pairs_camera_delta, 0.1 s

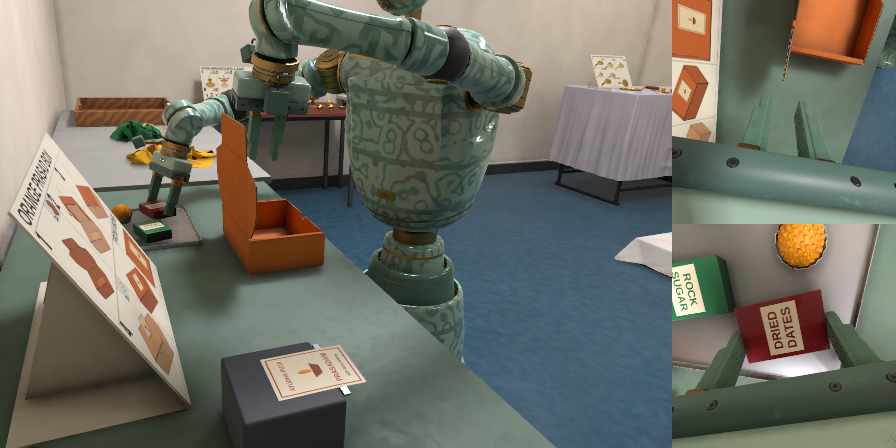R -417 -44 1222, -29 95 10, -69 -28 67, 79. L -117 -118 833, -19 85 49, 92 -1 38, 24. Base. Camera 428, 4 -94 -34

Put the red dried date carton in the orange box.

R: position x=+25 y=-26 z=+1 rotation rx=+0.7 ry=-0.5 rz=-2.5 grip=-3 | L: position x=+0 y=+0 z=+0 | base forward=+0 left=+0 turn_left=+0.0
